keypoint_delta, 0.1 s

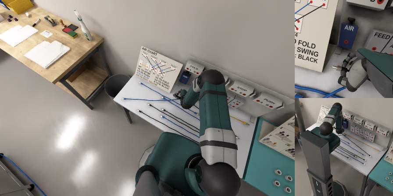R 258 960 506, -37 87 33, 66 0 75, 2, tips 16 34 106, 21 57 108, 6 45 63. Base. Camera 1846, 0 90 44, 100 0 0

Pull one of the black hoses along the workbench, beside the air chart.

R456480506495496500487496495t503507497i499494497m500500500 B500500500
